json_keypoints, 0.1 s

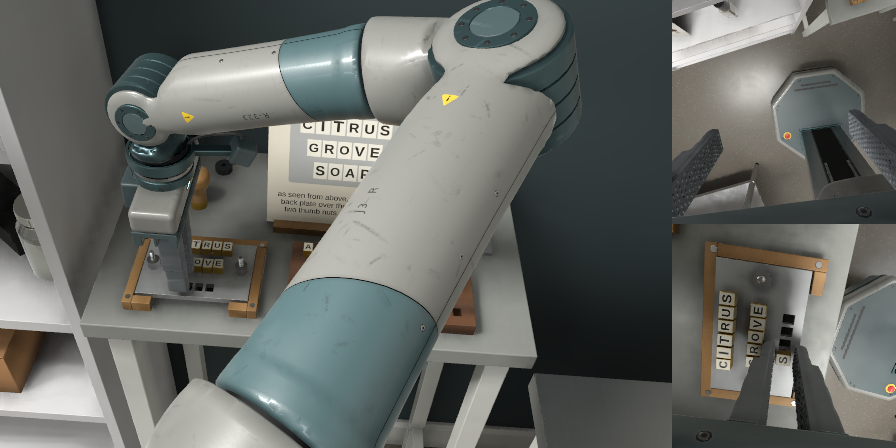R 520 -77 943, 0 0 -100, -99 -13 0, 19. L 331 162 1233, 0 0 -100, 0 -100 0, 128. Camera 6 -332 1611, 69 9 -72, 19 -98 6
{"right": {"points": [520.3, -77.3, 1063.0, 539.7, -74.6, 943.0, 501.0, -79.8, 942.9]}, "left": {"points": [331.3, 161.6, 1352.8, 331.1, 87.6, 1232.8, 331.1, 235.6, 1232.8]}}

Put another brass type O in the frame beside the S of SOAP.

{"right": {"points": [523.9, -91.6, 1089.8, 543.2, -88.7, 969.8, 504.6, -93.9, 969.8]}, "left": {"points": [331.0, 161.9, 1352.9, 331.0, 87.8, 1232.9, 330.6, 235.8, 1232.8]}}
